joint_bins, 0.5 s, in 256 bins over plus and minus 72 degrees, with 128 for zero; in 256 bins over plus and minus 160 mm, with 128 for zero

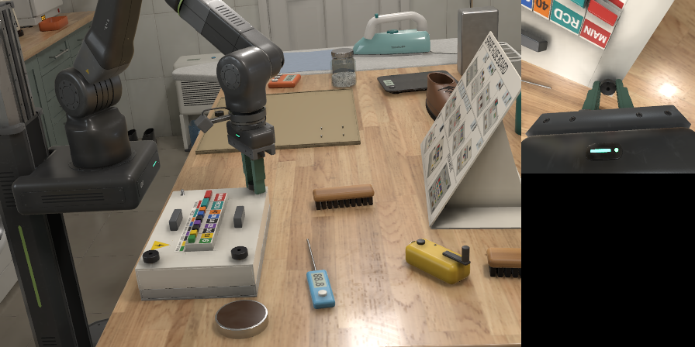R joints 32 44 80 0 56 116, 482 -337 935, 0 1 -100, -53 85 0, 26. Torso joints 481. Base. Camera 651 -1546 1460, -12 92 -38, 99 9 -10

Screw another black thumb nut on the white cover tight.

128 128 128 128 128 179 82 128 128 128 128
